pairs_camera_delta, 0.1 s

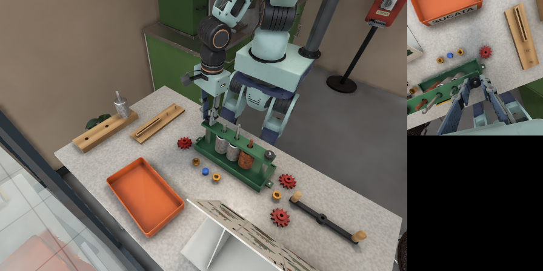R 18 -67 748, -3 67 74, -67 -57 48, 29. Base. Camera 671, 2 -67 -75

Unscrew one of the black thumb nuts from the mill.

position x=+1 y=+1 z=-1 rotation rx=-0.1 ry=-0.1 rz=-0.1 grip=-7 | base forward=+0 left=+0 turn_left=+0.0
